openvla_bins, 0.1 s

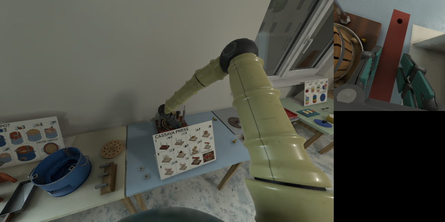R 96 136 894, 49 60 63, 27 58 -77, 39. Base. Camera 779, 0 -80 -60

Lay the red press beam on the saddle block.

126 111 124 128 128 128 1 128 128 128
